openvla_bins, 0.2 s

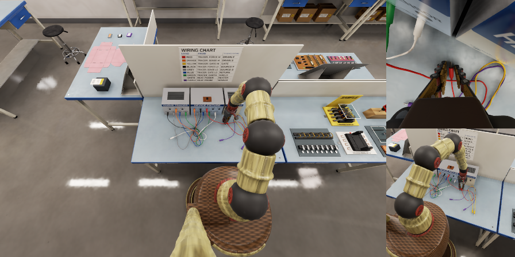R 293 -69 1222, 0 44 90, 88 -42 21, 21. Base. Head 0 63. Camera 1084, 0 -45 -90

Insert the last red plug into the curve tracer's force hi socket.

133 137 124 128 128 128 41 128 128 128 128 128
